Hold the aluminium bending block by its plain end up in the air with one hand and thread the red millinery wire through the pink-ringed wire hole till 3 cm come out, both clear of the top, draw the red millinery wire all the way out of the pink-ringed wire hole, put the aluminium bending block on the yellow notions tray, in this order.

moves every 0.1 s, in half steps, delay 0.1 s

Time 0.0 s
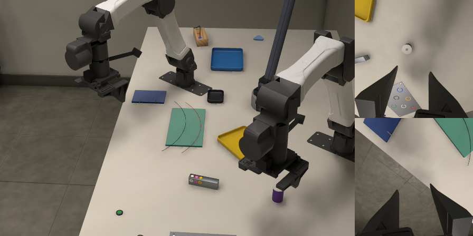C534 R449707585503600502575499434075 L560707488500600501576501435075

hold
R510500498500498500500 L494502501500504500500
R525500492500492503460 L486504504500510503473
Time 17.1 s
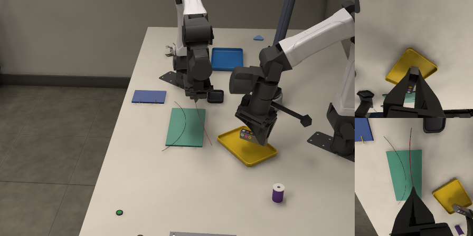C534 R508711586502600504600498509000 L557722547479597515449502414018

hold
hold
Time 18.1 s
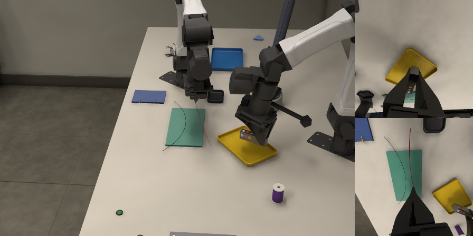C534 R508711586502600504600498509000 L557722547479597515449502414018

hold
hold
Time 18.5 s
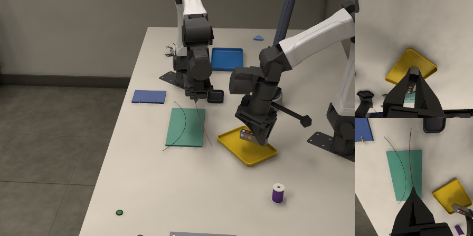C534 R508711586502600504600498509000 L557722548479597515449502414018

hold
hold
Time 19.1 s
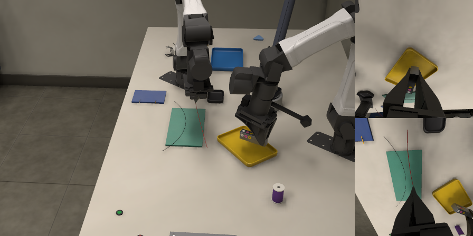C534 R508711586502600504600498509000 L557722548479597515449502414018

hold
hold
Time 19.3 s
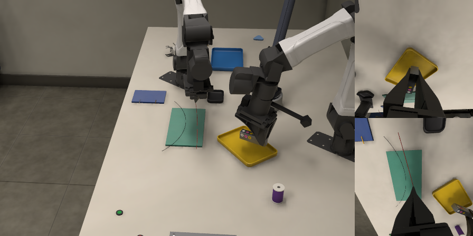C534 R508711586502600504600498509000 L557722548479597515449502414018

hold
hold
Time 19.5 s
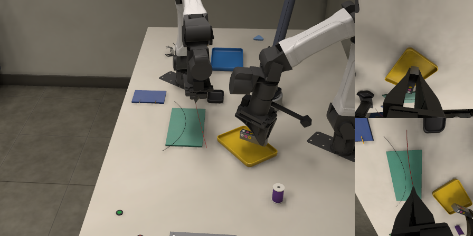C534 R508711586502600504600498509000 L557722548479597515449502414018

hold
hold
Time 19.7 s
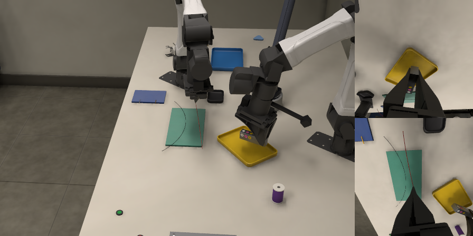C534 R508711586502600504600498509000 L557722548479597515449502414018

hold
hold
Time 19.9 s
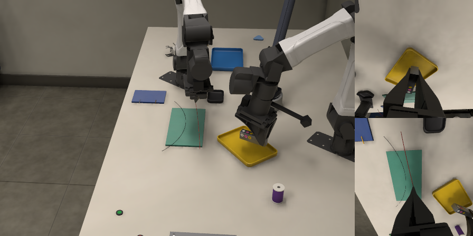C534 R508711586502600504600498509000 L557722548479597515449502414018

hold
hold
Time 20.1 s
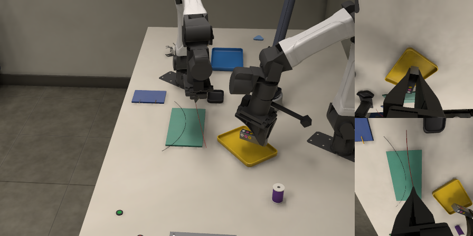C534 R508711586502600504600498509000 L557722548479597515449502414018

hold
hold
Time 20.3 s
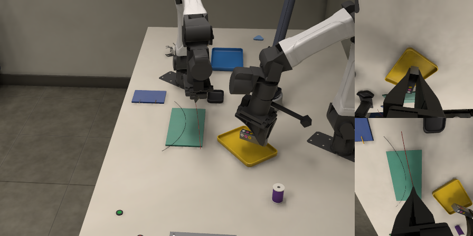C534 R508712586502600504600498509000 L557722548479597515449502414018

hold
hold
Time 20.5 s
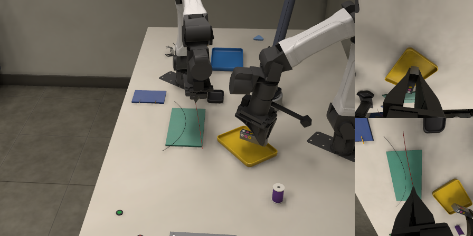C534 R508712586502600504600498509000 L557722548479597515449502414018

R487518503503500503500 L497508500
R476530504503502505500 L497516500
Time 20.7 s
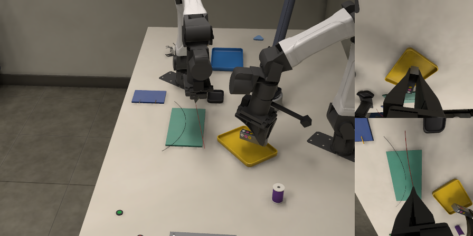C534 R508712586502600504600498509000 L557722548479597515449502414018

R485548503503504505500 L497528500
R503562503505504504500 L496536499
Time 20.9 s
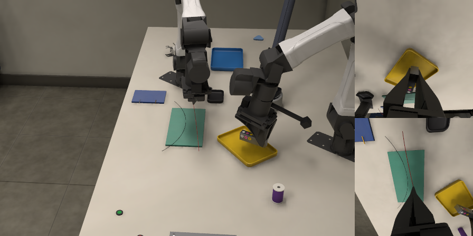C534 R506714586500600505600500508000 L557724548479597515449502414018

R526570500 L496536499
R543570499503502500500 L497530500
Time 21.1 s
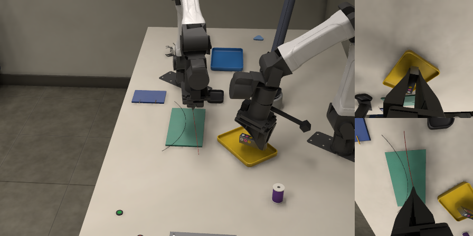C534 R507720586500600506600500507000 L556727548479597515449502414018

R540562499 L498522499
R526550503 L498518499
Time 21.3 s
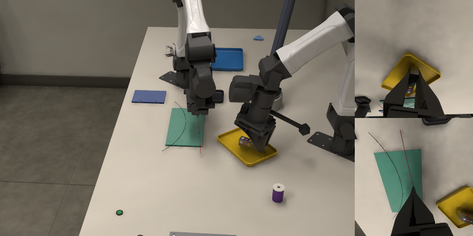C534 R511726585500600505600500506000 L556729548479597515449502414018

R513540506 L498516499497502500500
R506530505 L498516499
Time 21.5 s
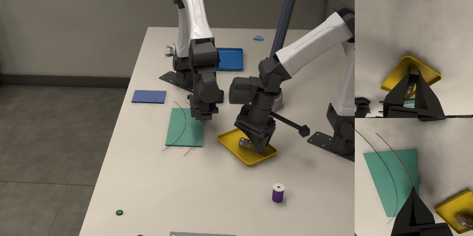C534 R513729585500600505600500506000 L556730548479597515448502414018

R505520504
hold
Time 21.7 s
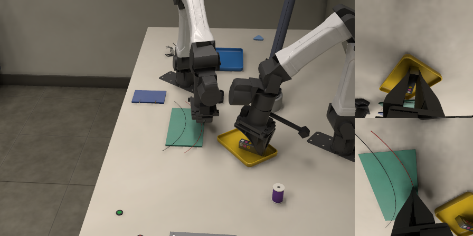C534 R513731585500600505600500506000 L556731548479597514448501414018

R502512504
hold
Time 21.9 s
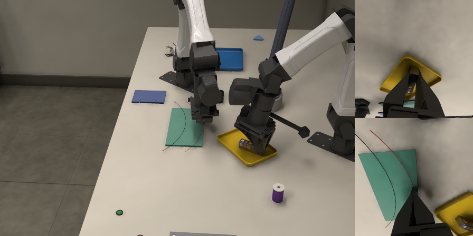C534 R513731585500600505600500506000 L556731548479597514448501414018

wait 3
R502512504503500500516 L500508500497502500517
R503506503 L498504499
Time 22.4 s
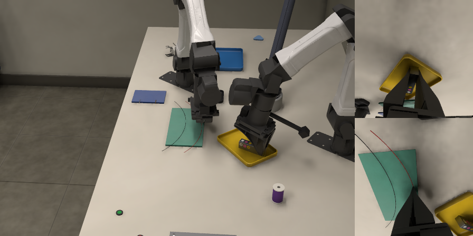C534 R513731585500600505600500506000 L556731548479597514448501414018

R504486498500500500500 L494480498499502504500
R511462493498500496500 L488452498499502507500
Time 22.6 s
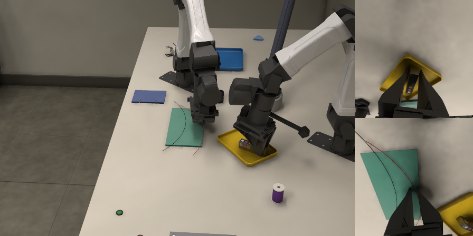C534 R513731585499600505600501507016 L556731547479597514448501414035

R510430490495500496500 L487418500
R510406490 L486400499
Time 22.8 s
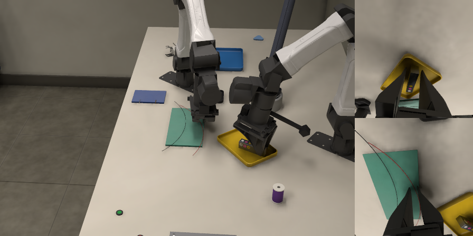C534 R513729586499600507600501507016 L557729547479597514448501415035

R509410492 L491410498
R508432496 L498436499
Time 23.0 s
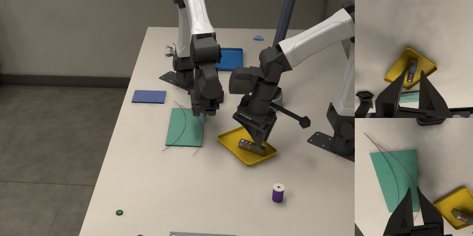C534 R513722585499600506600501507016 L555720547477596514448500415035

R507460501 L503464500
L502480501
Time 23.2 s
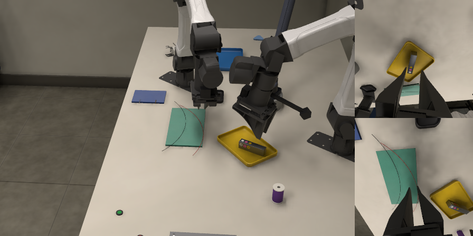C534 R513716584499600505600501507016 L555714547476596514448500414035

hold
hold
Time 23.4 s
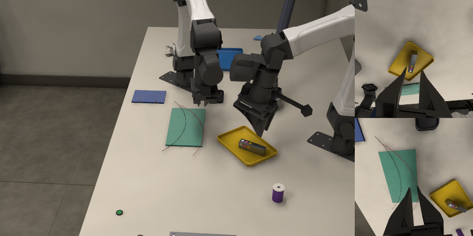C534 R513714585499600505600501507016 L556713547477596514448500415035

hold
hold
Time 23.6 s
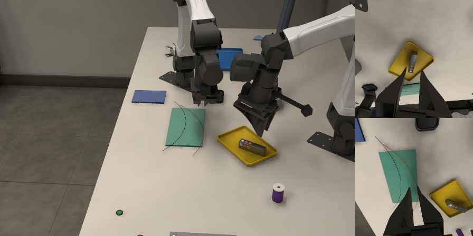C534 R513714585499600505600501507016 L556713547477596514448500415035

hold
hold
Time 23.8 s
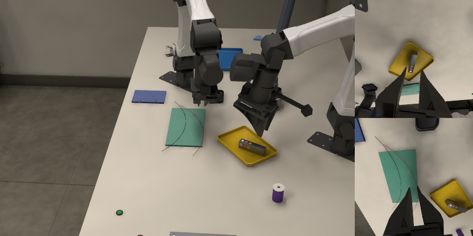C534 R513714585499600505600501507016 L556713547477596514448500415035

hold
hold
